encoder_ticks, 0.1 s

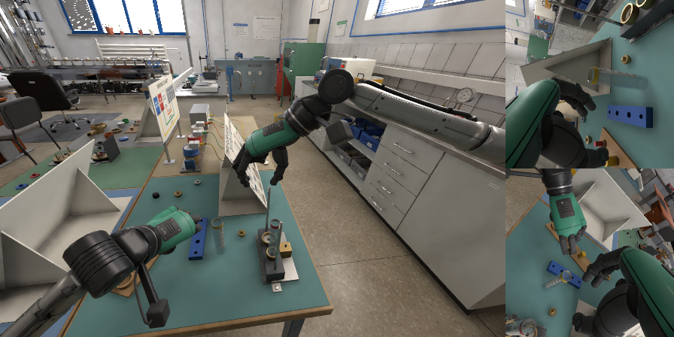R joints 96 54 -76 109 108 -65 -29, 449 -78 293, 13 3 -99, 14 99 5, 43, tips 15 18 124, 24 75 126, 6 76 125, -10 41 66, -22 39 59. L joints 18 42 -31 138 18 -73 -8, 439 119 144, 50 25 -82, -59 80 -12, 52, tips 15 -14 125, 24 -81 125, 6 -80 126, -10 -40 66, -21 -39 59. Torso joints 303. Base. Head -8 29. Camera 120 -13 540, 83 -12 -54, -14 -99 1
3143,2657,1179,3290,3282,1304,1721,43,15,18,124,24,75,126,6,76,125,-10,41,66,-22,39,59,2251,2521,1691,3620,2252,1223,1956,52,15,-14,125,24,-81,125,6,-80,126,-10,-40,66,-21,-39,59,303,0,0,2048,1956,2379

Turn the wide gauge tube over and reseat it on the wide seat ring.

3123,2602,1131,3266,3228,1361,1778,43,15,17,124,24,76,126,6,76,125,-10,41,66,-21,39,59,2292,2517,1765,3569,2381,1180,1970,52,15,-14,125,24,-81,125,6,-81,126,-10,-40,65,-22,-40,59,304,0,0,2048,1956,2379
